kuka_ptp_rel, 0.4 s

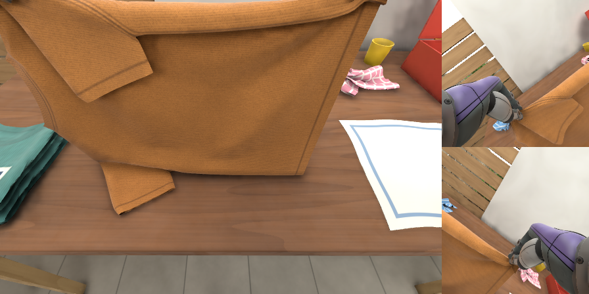R joints 144 51 -55 131 -104 103 -113, 460 -142 307, 31 3 -95, 95 8 31, 0, tips 16 44 124, 23 51 126, 7 52 126, -12 47 122. L joints 138 64 -48 130 79 -98 55, 461 209 307, 31 -3 -95, -95 9 -31, 0, tips 17 -39 126, 22 -52 126, 8 -54 127, -12 -47 122. Torso joints 250. Base. Head 0 49. Camera 210 0 349, 66 0 -75, 0 -100 0

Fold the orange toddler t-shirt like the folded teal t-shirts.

R: PTP_REL {A1 -2.79, A2 -0.80, A3 -2.52, A4 -2.83, A5 -4.12, A6 -1.82, A7 -1.39}
L: PTP_REL {A1 -2.54, A2 -2.12, A3 -2.67, A4 -2.69, A5 -4.66, A6 0.74, A7 -0.61}
